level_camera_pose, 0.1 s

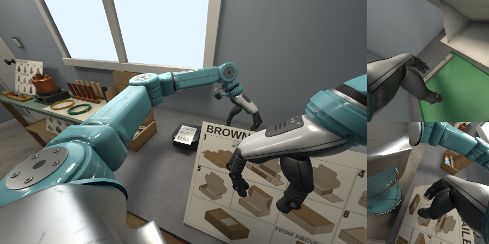R 127 212 93, 12 96 -26, -78 26 58, 40, tips 15 20 125, 21 74 126, 4 75 125. L 238 309 405, -1 100 0, -92 0 40, 78, tips 15 0 124, 21 -93 125, 4 -94 125. Base. Head 51 35. Camera 1249, 0 58 82, 100 0 0
R532553273512596474422526558040t500500500i500500500m500500500 L560577351499600500408500540078t500500500i500500500m500500500 B500500500 E500500

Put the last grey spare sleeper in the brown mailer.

Ri500501500m500501500 L572581346500600500407500537078 E499500
